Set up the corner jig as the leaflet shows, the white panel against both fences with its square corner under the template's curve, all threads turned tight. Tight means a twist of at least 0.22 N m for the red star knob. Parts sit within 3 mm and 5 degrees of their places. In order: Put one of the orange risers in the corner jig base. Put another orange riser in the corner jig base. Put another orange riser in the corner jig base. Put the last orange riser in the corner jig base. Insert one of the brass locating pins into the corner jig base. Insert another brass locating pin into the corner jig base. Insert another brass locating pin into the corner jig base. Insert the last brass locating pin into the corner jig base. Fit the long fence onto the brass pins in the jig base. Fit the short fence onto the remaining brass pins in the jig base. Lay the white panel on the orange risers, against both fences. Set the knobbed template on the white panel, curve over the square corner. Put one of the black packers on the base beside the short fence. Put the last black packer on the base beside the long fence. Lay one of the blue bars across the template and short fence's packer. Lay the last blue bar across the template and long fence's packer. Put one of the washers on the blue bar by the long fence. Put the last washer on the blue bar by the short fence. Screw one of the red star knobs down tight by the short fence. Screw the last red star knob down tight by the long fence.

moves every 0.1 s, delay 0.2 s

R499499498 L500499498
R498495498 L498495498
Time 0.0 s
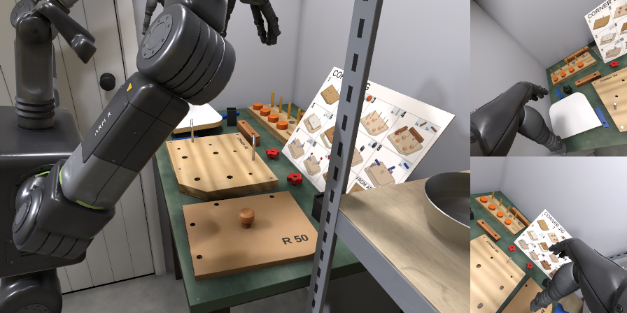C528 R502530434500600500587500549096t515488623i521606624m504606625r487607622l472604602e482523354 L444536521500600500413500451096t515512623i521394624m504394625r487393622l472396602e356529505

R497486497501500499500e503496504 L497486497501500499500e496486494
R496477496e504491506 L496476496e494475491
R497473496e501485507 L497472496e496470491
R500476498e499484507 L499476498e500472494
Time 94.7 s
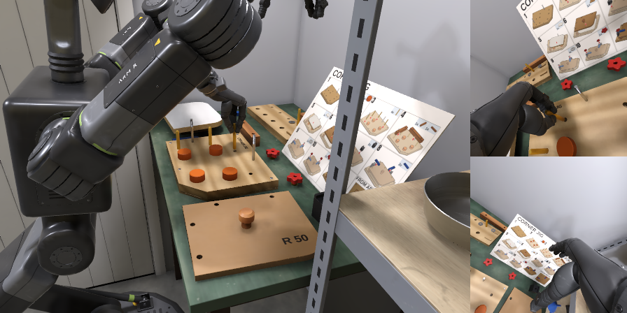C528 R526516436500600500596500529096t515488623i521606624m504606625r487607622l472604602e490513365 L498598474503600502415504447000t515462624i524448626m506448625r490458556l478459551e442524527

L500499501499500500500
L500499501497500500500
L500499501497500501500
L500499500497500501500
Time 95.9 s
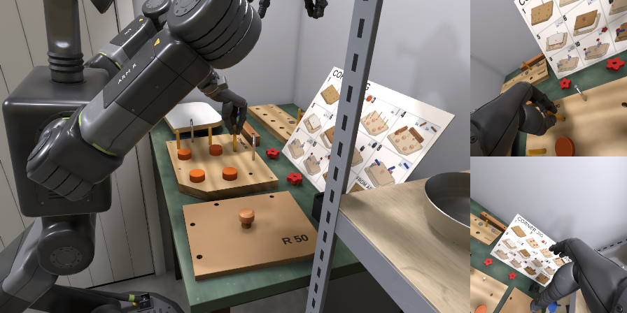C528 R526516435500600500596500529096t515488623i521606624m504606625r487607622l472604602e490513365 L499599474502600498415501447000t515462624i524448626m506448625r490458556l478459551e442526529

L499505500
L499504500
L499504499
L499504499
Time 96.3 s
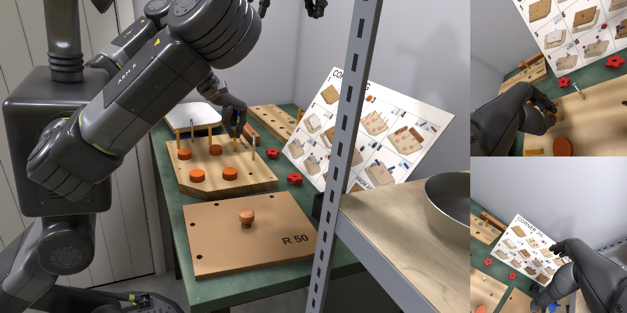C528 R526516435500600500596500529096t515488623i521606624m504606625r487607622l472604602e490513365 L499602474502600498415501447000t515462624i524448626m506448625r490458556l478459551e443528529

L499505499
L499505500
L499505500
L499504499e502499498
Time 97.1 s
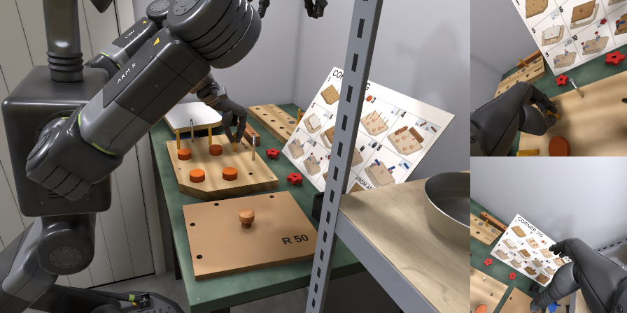C528 R525516435500600500596500529096t515488623i521606624m504606625r487607622l472604602e490513365 L499606474502600498415501447000t515462624i524448626m506448624r490458556l478459551e444529528

Lt501492498
Lt500498499i499500499m500498500r500500502l500501501
L499500500t500509500i500489500m500487501r500501504l501502505
Lt500516501i501484501m500485501r500501506
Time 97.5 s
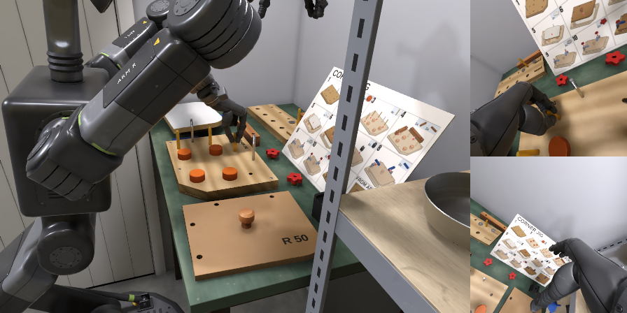C528 R526516435500600500596500529096t515488623i521606624m504606625r487607622l472604602e490513365 L499606474502600498415501447000t515462624i524448626m506448624r490458556l478459551e444529528

Lt500517501i500482500m500481501r500501504l500501504
Lt500510500m500489500
L499496499r500500502l500500502
L499486499
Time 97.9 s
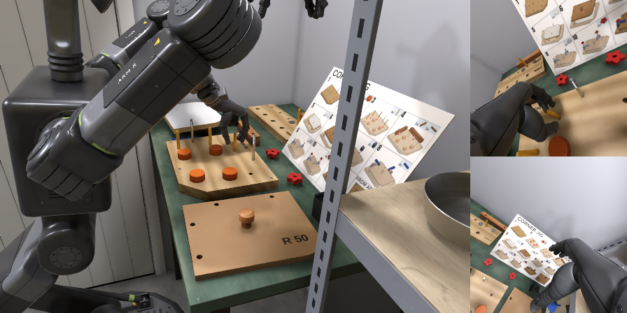C528 R526516436500600500596500529096t515488623i521606624m504606625r487607622l472604602e490513365 L499606474502600498415500447032t515478625i524430626m506430625r490459562l479461556e444529528

L501474501r500500502l501500502
L507469507500501500500r500500502
L515470515500502500500l500500502
L526480525501503500500r500501501e488500509
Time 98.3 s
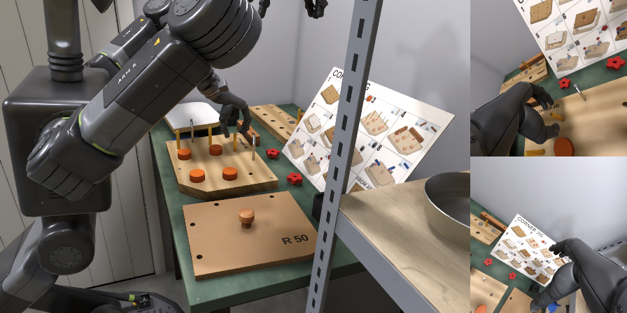C528 R525516435500600500596500529096t515488623i521606624m504606625r487607622l472604602e490513365 L499599474502600498415501447037t515480624i524427626m506427625r490459564l479461558e442527529

L533491532501503500500r500501501
L537496536501504500500
L536497535500504500500
L536496535500504500500
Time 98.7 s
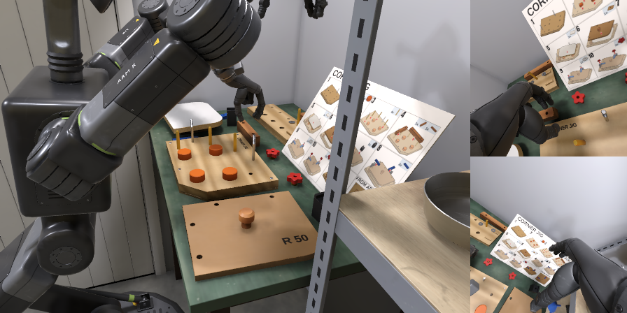C528 R526516435500600500596500529096t515488623i521606624m504606625r487607622l472604602e490513365 L512592486502600498413500451038t515480624i524427626m506427625r490460566l478461560e438527533

L536496535501504500500e505509502
L536496535501504500500e508508499
L536496535501504499500e511510498
L537496535501504499500e515512496
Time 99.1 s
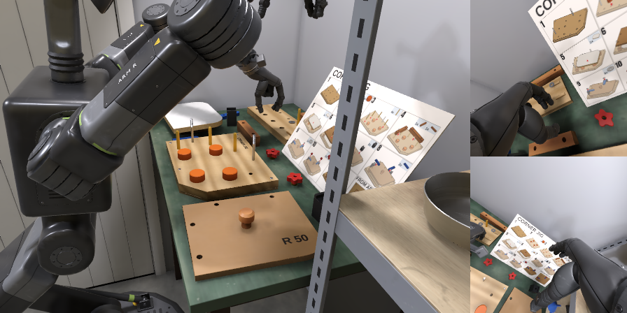C528 R525516436500600500596500529096t515488623i521606624m504606625r487607622l472604602e490513365 L528591501500600499410500457038t515480624i524427626m506427625r490460566l478461560e439533535

L537496534501504500500e518513493
L536496533501504500500e520513490
L534497532501503499500
L528504525500503499500
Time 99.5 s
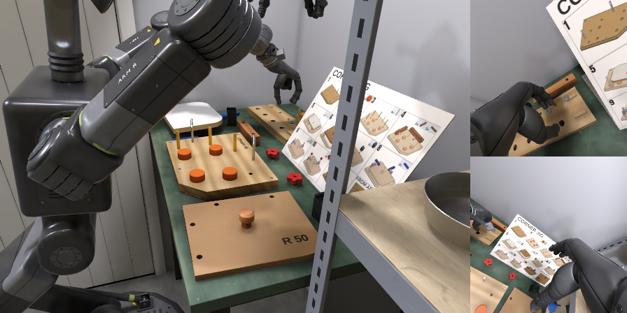C528 R525516436500600500596500529096t515488623i521606624m504606625r487607622l472604602e490513365 L544590517499600499407499462038t515480624i524427626m506427625r490460566l478461560e445537533

L520512518
L511516509
L503515502501500499500
L499509498
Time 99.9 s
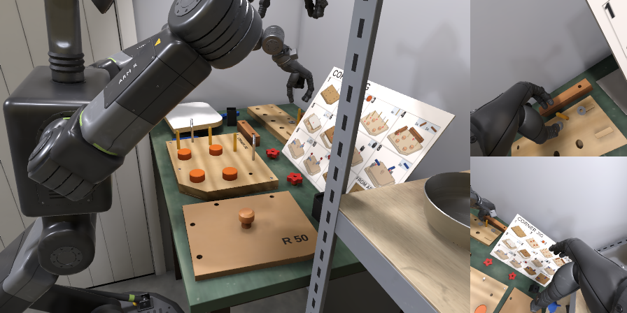C528 R526516436500600500596500529096t515488623i521606624m504606625r487607622l472604602e490513365 L555593527499600499406499466038t515480624i524427626m506427625r490460566l478461560e453544529

hold
L499499499
hold
L500500499t500498500i500504500m500502500
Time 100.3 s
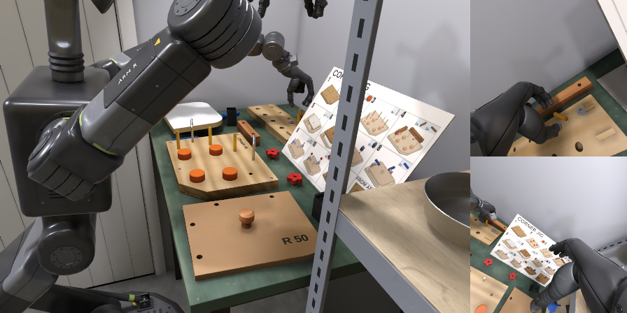C528 R525516436500600500596500529096t515488623i521606624m504606625r487607622l472604602e490513365 L556596527500600500406500466038t515480624i524427626m506427625r490460566l478461560e454546529

L500508499t500496500i500506500m500504500
L499516498500500501500i500506500m500504501
L499519498t500497500i500506499m500504500
L500515499t500497501i500506500m500505500e502505499
L499509499i500505500m500506500
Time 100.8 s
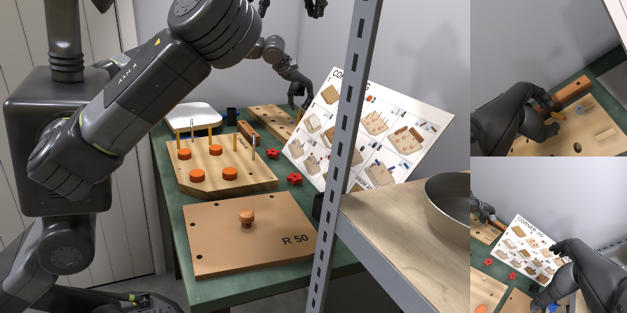C528 R525516436500600500596500529096t515488623i521606624m504606625r487607622l472604602e490513365 L556601527499600500406499466030t515477624i524432626m506430625r490460566l478461560e454548529

Lt500496500i500504500m500505500
L499499499t500494500i500505500m500505500
Lt500494500i500505500m500505500
L499499499t500495500i500505500m500505500
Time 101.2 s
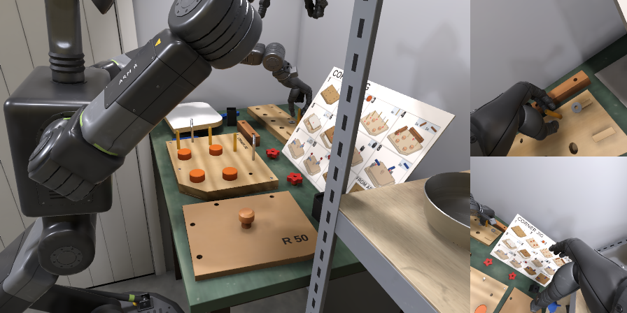C528 R526516436500600500596500529096t515488623i521606624m504606625r487607622l472604602e490513365 L556605527499600500406499466021t515474625i524439625m506437626r490460566l478461560e455549529

Lt500494500i500506500m500505500
Lt499494500i500505500m500505500
Lt499494500i499505500m500505500
Lm500505500
